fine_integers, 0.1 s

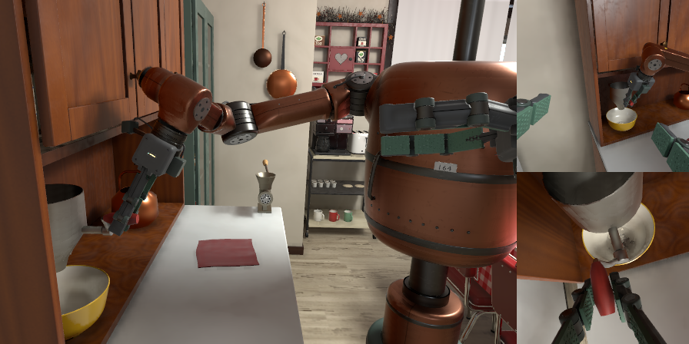R 745 -333 288, 42 -24 -87, -70 -69 -15, 24. L 648 128 507, 45 -88 -13, -86 -39 -33, 138. Camera 1035 319 568, -69 -68 -25, -71 71 3
74497,-33311,28797,27375,-12048,7713,2416,64817,12798,50719,15466,-13514,16705,13799

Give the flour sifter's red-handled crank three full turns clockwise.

70893,-36816,30663,27328,-12036,7661,1930,64706,12685,50740,15468,-13521,16720,13800
